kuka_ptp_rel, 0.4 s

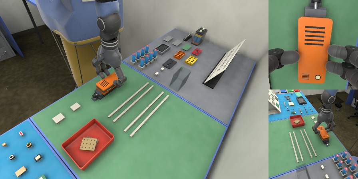R joints 120 37 -120 140 -67 9 -1, 501 -168 854, -2 -3 -100, -99 -16 2, 45, tips 0 -35 159, 15 33 160, -15 33 160. Torso joints 559. Camera 908 -416 1325, -47 47 -75, 64 76 8

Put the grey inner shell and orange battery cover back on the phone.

PTP_REL {A1 -0.16, A2 0.35, A3 -0.12, A4 0.02, A5 -0.03, A6 -0.18, A7 -0.30}
GRIP(30.3)
